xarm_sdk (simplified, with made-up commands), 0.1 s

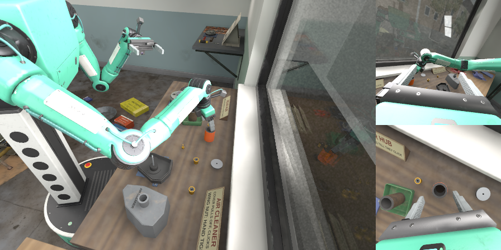R 691 -99 847, 27 7 -96, 25 -97 0, 74. L 449 105 1117, 44 -90 -7, -89 -44 14, 110. Camera 478 -768 1414, 13 75 -64, 99 -15 2
right.set_servo_cartesian([691.5, -99.2, 846.5, -179.8, -16.2, 14.5])
right.set_gripper_position(571)
left.set_servo_cartesian([448.7, 105.1, 1117.5, 116.5, -80.8, -0.3])
left.set_gripper_position(850)

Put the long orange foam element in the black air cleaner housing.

right.set_servo_cartesian([694.1, -110.0, 845.1, -180.3, -16.3, 12.6])
left.set_servo_cartesian([448.8, 105.3, 1117.4, 116.3, -80.8, -0.1])
